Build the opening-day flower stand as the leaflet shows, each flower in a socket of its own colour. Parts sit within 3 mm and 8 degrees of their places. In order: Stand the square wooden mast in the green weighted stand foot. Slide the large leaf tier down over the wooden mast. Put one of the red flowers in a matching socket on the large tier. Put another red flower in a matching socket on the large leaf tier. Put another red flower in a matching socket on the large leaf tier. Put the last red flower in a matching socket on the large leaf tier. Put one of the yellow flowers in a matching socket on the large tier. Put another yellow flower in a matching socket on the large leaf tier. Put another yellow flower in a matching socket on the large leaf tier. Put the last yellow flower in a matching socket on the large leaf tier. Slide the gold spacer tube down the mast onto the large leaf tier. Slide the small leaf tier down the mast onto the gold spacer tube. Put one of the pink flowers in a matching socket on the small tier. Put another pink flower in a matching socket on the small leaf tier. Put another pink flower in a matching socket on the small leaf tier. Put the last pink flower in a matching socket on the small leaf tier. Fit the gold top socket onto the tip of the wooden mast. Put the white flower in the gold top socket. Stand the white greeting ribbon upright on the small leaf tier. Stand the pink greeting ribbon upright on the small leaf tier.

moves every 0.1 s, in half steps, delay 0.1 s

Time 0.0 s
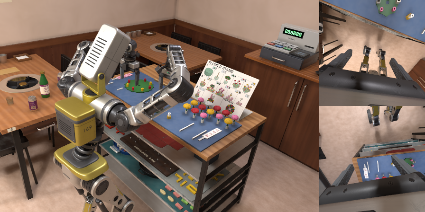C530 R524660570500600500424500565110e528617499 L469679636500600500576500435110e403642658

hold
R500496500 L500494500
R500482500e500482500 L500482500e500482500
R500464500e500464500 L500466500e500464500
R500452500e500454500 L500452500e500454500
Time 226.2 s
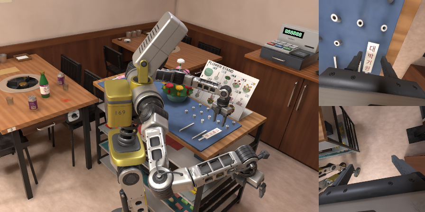C530 R598693451531591529568500427110e513666424 L606729611499600500565501424054e540669640

hold
hold
L500500500
hold
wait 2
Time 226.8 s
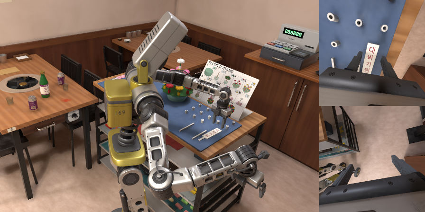C530 R598693451531591529568500427110e513666424 L606731611500600500565500424054e540670639

hold
L500510500
L500522500
L498540498
L498550500
L498544500
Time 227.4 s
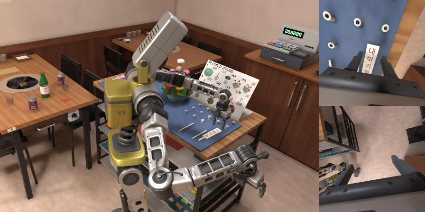C530 R598693451531591529568500427110e513666424 L606736611500600500565500424054e540672638

L500528500
L500514498500500498500
L500504500
hold
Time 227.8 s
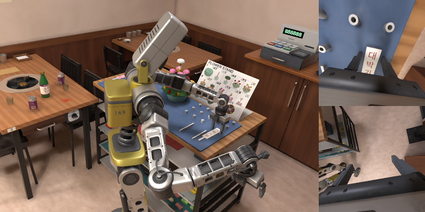C530 R598693451531591529568500427110e513666424 L606742610500600500564500424054e540675637

L500500500500500500477
hold
hold
hold
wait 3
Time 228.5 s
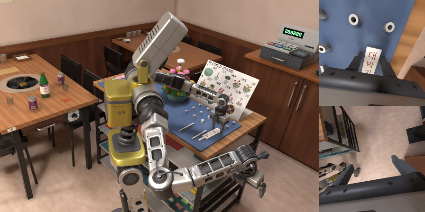C530 R598693451531591529568500427110e513666424 L606742610501600500564500424039e539675637

hold
L500498500500500500490
L500490500
L500478500
L502462500499502496500
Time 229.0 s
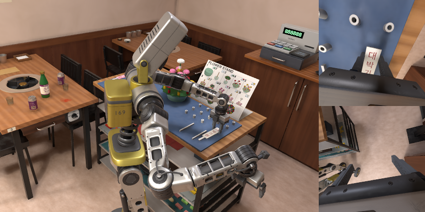C530 R598693451531591529568500427110e513666424 L606741611501600500564499424039e539675638

L506450499500506492500
L507444496500512484500e489474533
L509442494499516478500
L507438494498518472500
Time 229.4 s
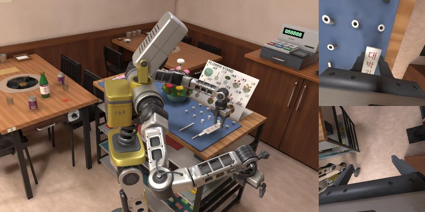C530 R598693451531591529568500427110e513666424 L607730610510600500559494420039e538671642

L507436492499520469500
L504432491499522469500
L504432491499522469500
L500432492497520470500
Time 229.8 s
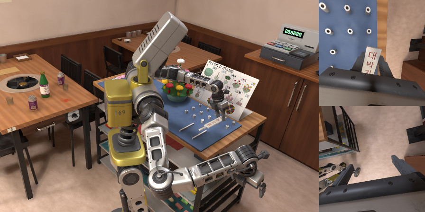C530 R598693451531591529568500427110e513666424 L608716608531595496544482412039e533668651

L498434490497520470500e473478535
L496434491499520469500e470482533
L494432491499520469500e468486532
L492432492499520469500
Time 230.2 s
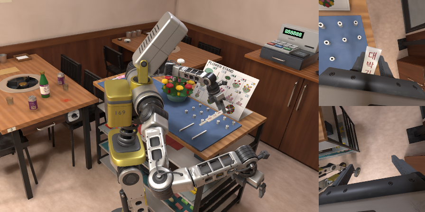C530 R598693451531591529568500427110e513666424 L607700606553584488523472407039e525663660

L490432494499522469500
L486434493499522469500
L484436493499520469500
L482436494499520469500
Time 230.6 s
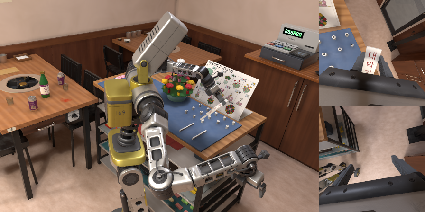C530 R598693451531591529568500427110e513666424 L605688605567572480503470405039e519662665

L480436494499520469500
L478438495497522470500
L477440497497522470500
L475440497499520469500
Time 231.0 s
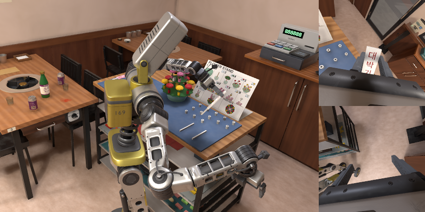C530 R598693451531591529568500427110e513666424 L600674604577555468482470406039e510660670

L475440497499520469500e451484521
L473442498499520469500
L471442500499520469500
L467446501499522469500
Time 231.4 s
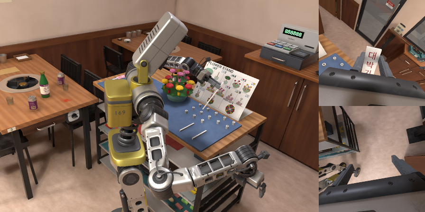C530 R598693451531591529568500427110e513666424 L595661603582537456462477410039e500658675

L467448501499522469500
L466450502497522470500
L466452503497522470500
L468456505499520469500
